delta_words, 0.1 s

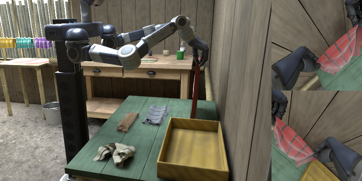R 322 243 1189, 0 100 5, 100 0 -5, 0, tips 17 44 124, 21 54 126, 5 48 126, -13 47 122, -28 49 109. L 377 255 1395, -3 100 -5, -89 0 45, 0, tips 15 -40 125, 21 -53 126, 3 -50 125, -12 -47 122, -28 -49 109. Base. Camera 580, -1 30 95, 100 2 0

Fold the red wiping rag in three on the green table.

Rt501525488i498481492m500493496r500501500l500500500 L right 0t503471487i499519492m501508496r500500500l500500500 B500500500
